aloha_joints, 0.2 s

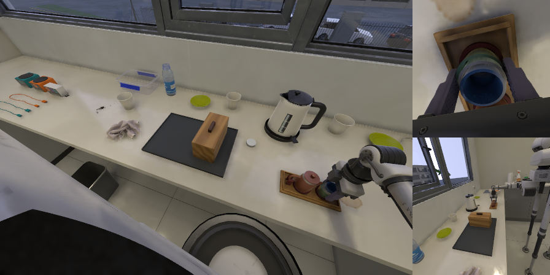R joints 88 87 -92 105 -93 89 -79, 645 -283 44, 1 0 -100, -99 -11 -1, 56. Torso joints 562. Base. Camera 239 35 600, 59 30 -75, 45 -89 0
[1.528, 1.524, -1.598, 1.836, -1.629, 1.552, -1.373, 0.51, 0.562, 0.000, 0.000, 0.000]

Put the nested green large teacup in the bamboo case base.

[1.528, 1.523, -1.600, 1.836, -1.630, 1.551, -1.373, 0.65, 0.562, 0.000, 0.000, 0.000]
